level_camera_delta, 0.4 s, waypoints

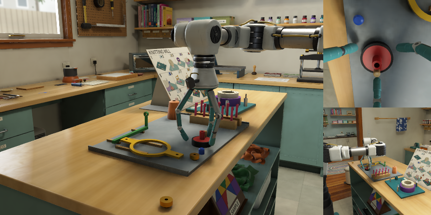R 116 280 819, 0 100 0, -46 0 89, 76, tips 0 -45 200, 38 22 200, -38 22 200. Camera 311, 0 23 97, 100 1 0

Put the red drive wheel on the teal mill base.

R501507499500500500494t500504500i497498500m503498500
